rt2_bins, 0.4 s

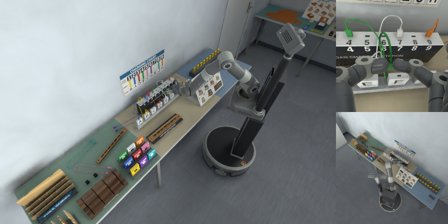R 718 121 198, 79 -39 -48, -41 -91 6, 5, tips 0 -18 158, 30 98 175, 0 11 160, -30 108 170. Base. Camera 175 1356 1442, 27 -59 -76, -91 -41 0

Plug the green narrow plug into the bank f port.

0 130 106 99 128 128 128 255 128 127 128 128 126 129 128 130 129 128 128 128 128 128 128
